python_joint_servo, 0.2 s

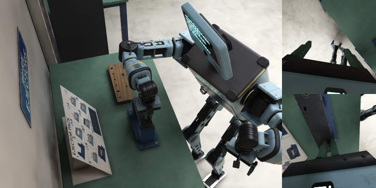R joints 128 29 -85 105 100 -97 -168, 471 -100 165, 0 0 -100, -90 44 0, 12. L joints 146 72 -84 115 -67 115 -122, 388 372 278, -1 0 -100, 17 -99 0, 110. Torso joints 375. Base. Camera 1078 646 1510, -38 -51 -77, -79 62 -1
right.servo_j([2.228, 0.511, -1.483, 1.828, 1.738, -1.691, -2.928])
right.gripper.move(0.012)
left.servo_j([2.551, 1.253, -1.461, 2.005, -1.173, 2.007, -2.124])
left.gripper.move(0.110)
torso.move(0.375)
base.move(0.000, 0.000, 0.000)

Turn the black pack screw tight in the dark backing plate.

right.servo_j([2.240, 0.512, -1.499, 1.829, 1.746, -1.678, -2.629])
right.gripper.move(0.000)
